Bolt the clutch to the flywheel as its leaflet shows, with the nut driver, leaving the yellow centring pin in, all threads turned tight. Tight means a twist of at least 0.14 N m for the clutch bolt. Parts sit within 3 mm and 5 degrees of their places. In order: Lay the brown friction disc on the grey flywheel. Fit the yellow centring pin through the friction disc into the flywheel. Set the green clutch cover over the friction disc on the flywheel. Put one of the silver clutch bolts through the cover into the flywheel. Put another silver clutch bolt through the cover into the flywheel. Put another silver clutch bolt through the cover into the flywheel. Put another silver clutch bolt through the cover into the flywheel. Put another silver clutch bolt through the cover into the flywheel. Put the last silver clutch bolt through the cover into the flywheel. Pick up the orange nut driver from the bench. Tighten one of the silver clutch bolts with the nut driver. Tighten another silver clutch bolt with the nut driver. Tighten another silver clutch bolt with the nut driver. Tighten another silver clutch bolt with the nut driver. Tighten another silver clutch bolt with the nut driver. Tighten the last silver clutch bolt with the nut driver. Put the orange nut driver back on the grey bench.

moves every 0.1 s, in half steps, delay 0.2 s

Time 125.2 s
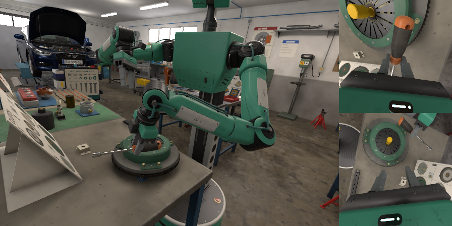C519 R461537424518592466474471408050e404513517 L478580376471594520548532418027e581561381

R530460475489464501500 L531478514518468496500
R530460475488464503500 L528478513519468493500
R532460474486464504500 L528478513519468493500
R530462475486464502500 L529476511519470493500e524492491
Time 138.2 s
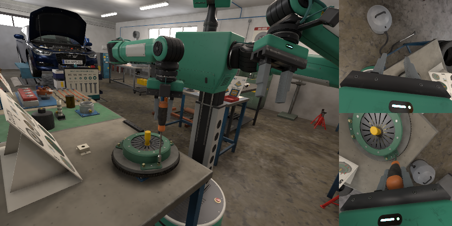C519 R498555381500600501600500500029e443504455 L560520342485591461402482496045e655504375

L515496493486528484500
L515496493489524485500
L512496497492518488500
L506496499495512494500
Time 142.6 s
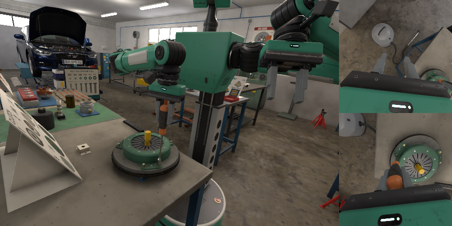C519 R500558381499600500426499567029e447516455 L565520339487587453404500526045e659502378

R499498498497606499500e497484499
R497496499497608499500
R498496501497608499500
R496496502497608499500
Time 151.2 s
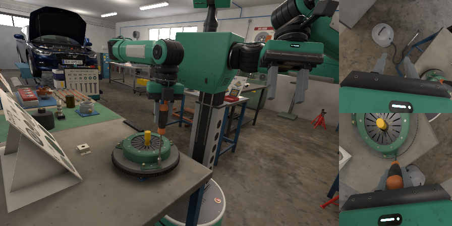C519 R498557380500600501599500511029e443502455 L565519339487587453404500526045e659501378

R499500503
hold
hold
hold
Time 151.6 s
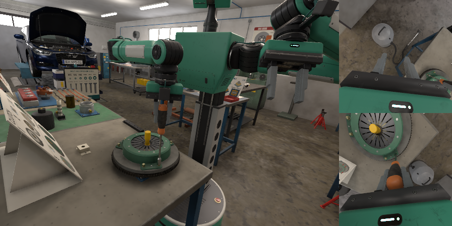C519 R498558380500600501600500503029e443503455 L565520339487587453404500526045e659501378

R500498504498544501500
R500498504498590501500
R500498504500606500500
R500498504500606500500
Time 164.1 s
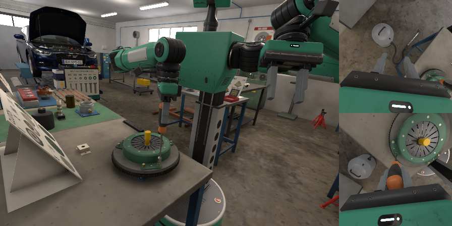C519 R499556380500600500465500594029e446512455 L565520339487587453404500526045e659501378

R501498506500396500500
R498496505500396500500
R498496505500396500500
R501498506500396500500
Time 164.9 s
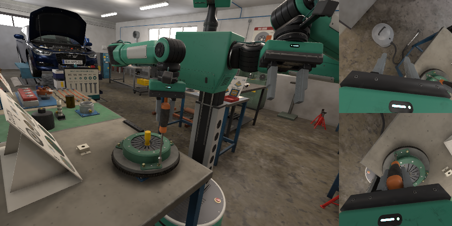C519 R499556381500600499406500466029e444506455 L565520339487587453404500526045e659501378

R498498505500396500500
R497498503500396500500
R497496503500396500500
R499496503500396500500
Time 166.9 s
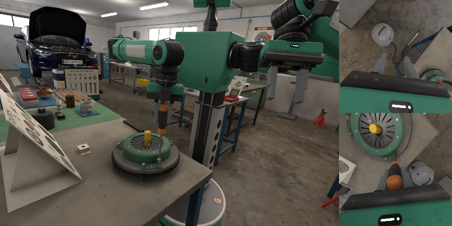C519 R498558380500600501600500503029e444502455 L565520339487587453404500526045e659500378

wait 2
R500498504498546501500e504514498
R500498504498590501500
R501498506497606499500
R500498504499608498500
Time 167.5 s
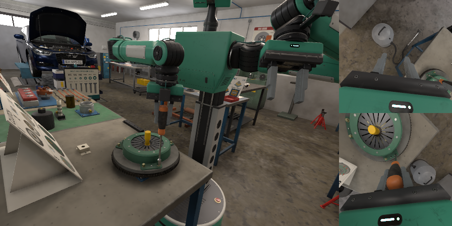C519 R498558381499600501598501480029e444503455 L565520339487587453404500526045e659500378

R502498504499610498500
R503498505500608500500
R504498505497608499500
R503498505497608499500
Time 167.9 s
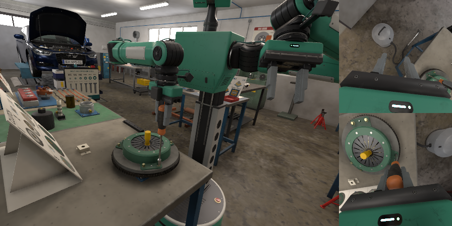C519 R498558381500600501553501415029e443505455 L565520339487587453404500526045e659500378

R502498504499608498500
R503498503499608498500
R503498503497608499500
R503498503497608499500
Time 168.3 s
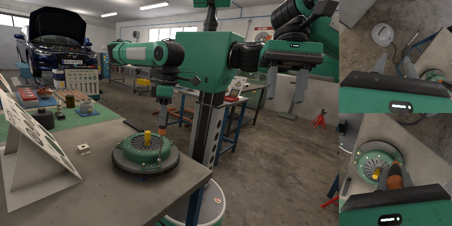C519 R499558381500600501475501403029e444506455 L565520339487587453404500526045e659500378

R503498501497608499500e504518500
R503496501497608499500
R500496500497608497500
R500498500497608497500
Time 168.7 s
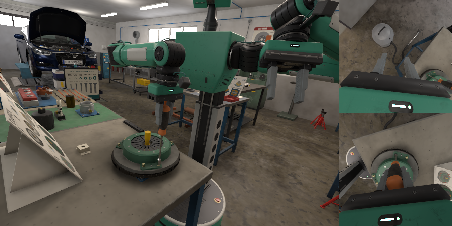C519 R499558381499600500412500452029e444509455 L565520339487587453404500526045e659501378

R500498500497608499500
R503498501497608499500
R501498502497608499500e506520499
R500498500497608499500
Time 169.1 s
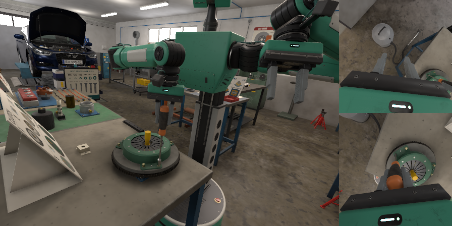C519 R499558381500600500405500531029e445511455 L565519339487587453404500526045e659501378

R498498501497608499500
R498498501497608499500
R499498503497608499500
R499498503497608499500
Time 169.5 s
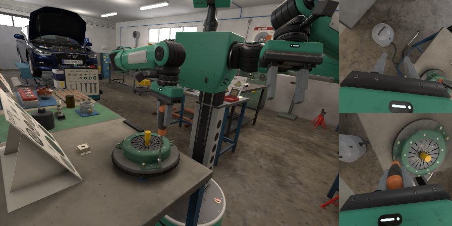C519 R499558380499600500467499594029e446515455 L565520339487587453404500526045e659501378

R499498503498608501500e511524499
R499496503498600501500
R499492503497562499500
R499490503499522498500
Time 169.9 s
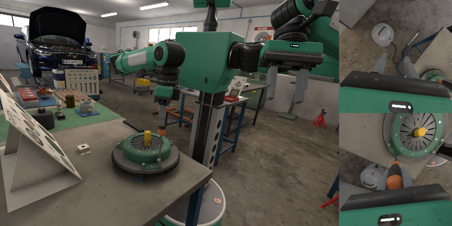C519 R499558380499600501544500590029e448519455 L565520339487587453404500526045e659501378

R499486503
R502486504497492499500
R502490504498456501500
R502496504500418500500
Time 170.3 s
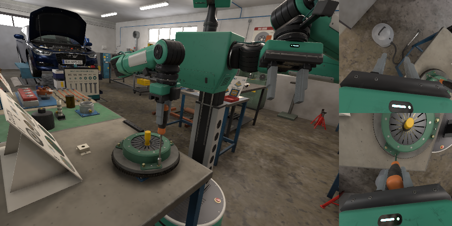C519 R499556380500600500551500586029e447518455 L565520339487587453404500526045e659501378

R501498502502400499500
R502498504500398500500
R502496504500396500500
R500496504500396500500
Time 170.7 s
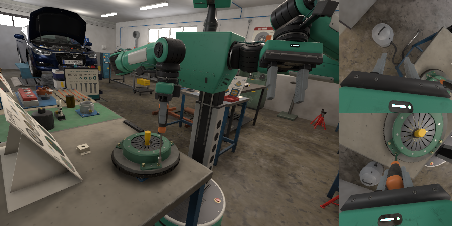C519 R499556380500600500494500600029e446514455 L565520339487587453404500526045e659501378

R500498504500396500500
R501498506500398500500
R500496504500398500500
R500496504500396500500
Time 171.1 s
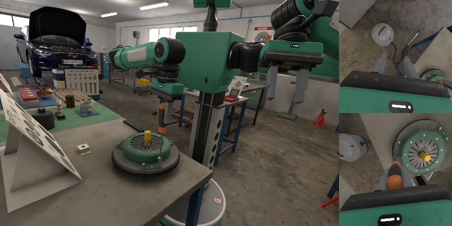C519 R499556380500600500425500566029e445511455 L565520339487587453404500526045e659501378

R501498506500396500500e500498500
R500498504500396500500
R498496505500396500500
R498496505500396500500
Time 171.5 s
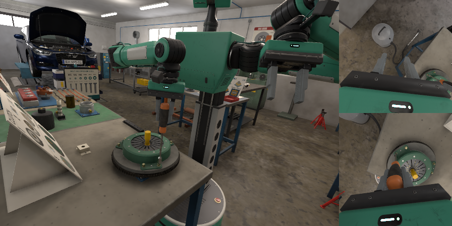C519 R499556381500600499400500494029e444509455 L565520339487587453404500526045e659501378

R500496504500396500500
R500498504502396499500
R497498503502396499500
R497498503500398500500
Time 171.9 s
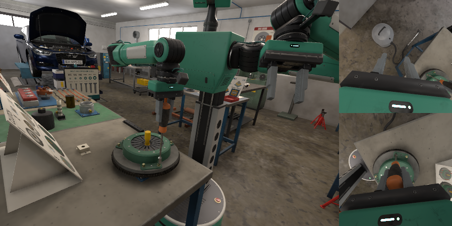C519 R499556381500600500434500425029e444506455 L565520339487587453404500526045e659501378

R497496503500396500500
R499496503500396500500
R499498503500396500500
R499498503500396500500
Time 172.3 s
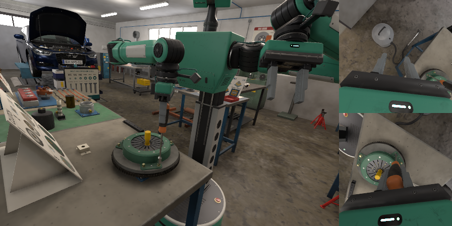C519 R499556381501600500505500400029e443504455 L565520339487587453404500526045e659501378

R499496503500396500500
R499496503500396500500
R498498501501396502500
R498498501501400502500e508502494
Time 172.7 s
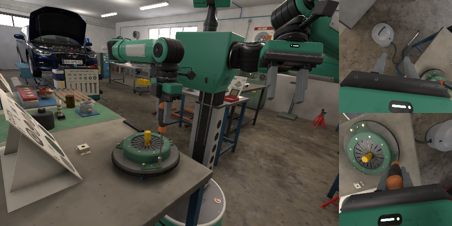C519 R498556381501600500580500440029e443502455 L565520339487587453404500526045e659501378

R501498502502418499500
R499498503502440499500
R499500503500468500500
R499502503498488501500
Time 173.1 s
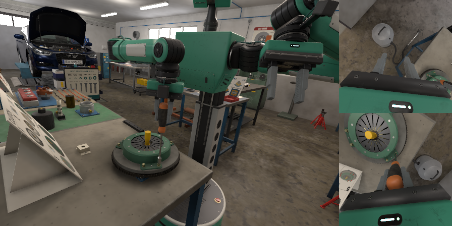C519 R498556381500600501600500498029e444502455 L565520339487587453404500526045e659501378

R500508504
R500510504
hold
hold
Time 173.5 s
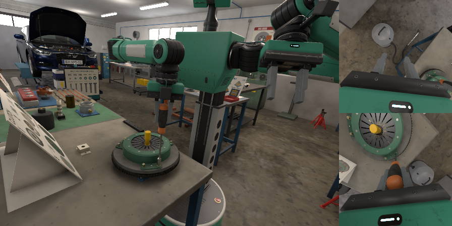C519 R498558381500600501600500504029e444503455 L565520339487587453404500526045e659501378

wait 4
R499496503
hold
hold
hold
R499498503500546500500
R500498504500592500500
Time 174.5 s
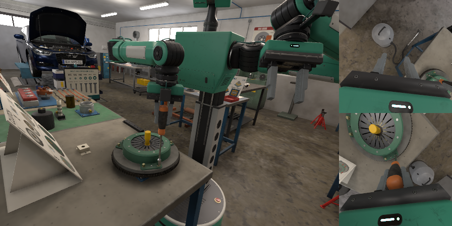C519 R498558381500600501600500503029e444503455 L565520339487587453404500526045e659501378

R501498506498608501500
R501498506498610501500
R502498504497610499500
R502498504497610499500
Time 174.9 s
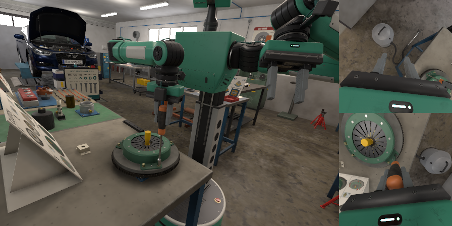C519 R498558381500600501576501434029e443504455 L565520339487587453404500526045e659501378

R502498504497610499500
R503498503497610499500e505518497
R503498503497610499500
R503498501497608499500
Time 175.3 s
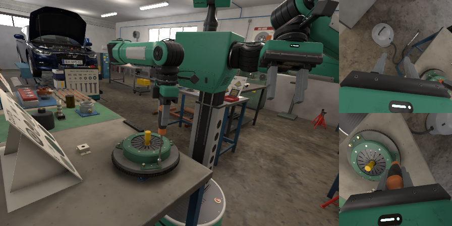C519 R498558381500600501513500401029e444506455 L565520339487587453404500527045e659501378

R501498502497610499500
R501498502497608499500
R501498502497610499500
R501498502497610499500
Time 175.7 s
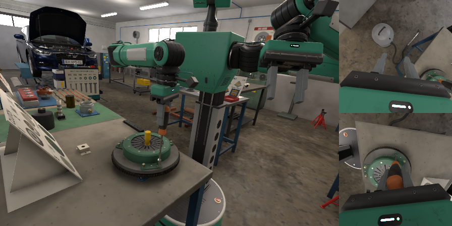C519 R499558381500600500436500423029e444508455 L565520339487587453404500526045e659501378

R503498501497610499500
R500498500497610499500e506520499
R500498500497610499500
R500498500497610499500
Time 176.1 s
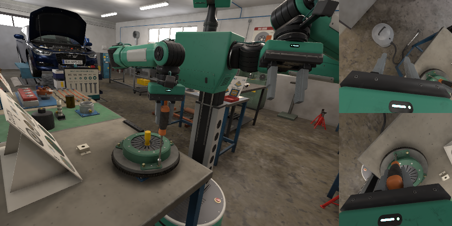C519 R499558381500600500400500495029e445511455 L565520339487587453404500526045e659501378

R500498500497610499500
R498498501497608499500
R499498503497592499500
R501498502498576501500
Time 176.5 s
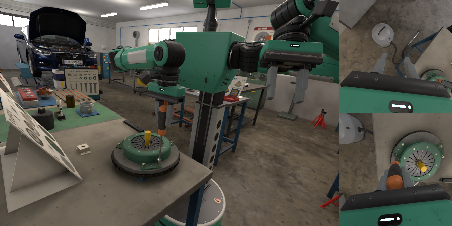C519 R499558380500600500435499576029e446514455 L565520339487587453404500526045e659501378

R501498502498556501500
R501498502497538499500e506514499
R501498502497522499500
hold
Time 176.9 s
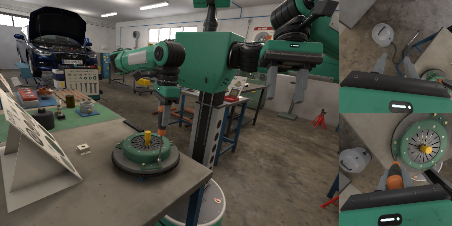C519 R499558380499600500469499595029e446516455 L565520339487587453404500527045e659501378

R501498502499506498500
hold
hold
R501494502499500498500
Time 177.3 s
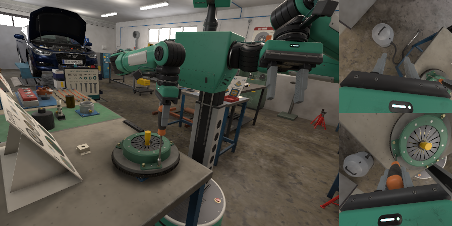C519 R499558380499600500475499597029e447516455 L565520339487587453404500527045e659501378

R501492502499496498500
R502484504
R502474504497490499500
R503462505497456499500
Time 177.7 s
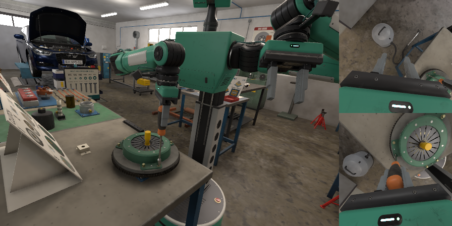C519 R499557380499600501472499596029e447516455 L565520338487587453404500526045e659501378

R502466508500418500500
R500470515502400499500
R501474526502398499500
R501478539500400500500
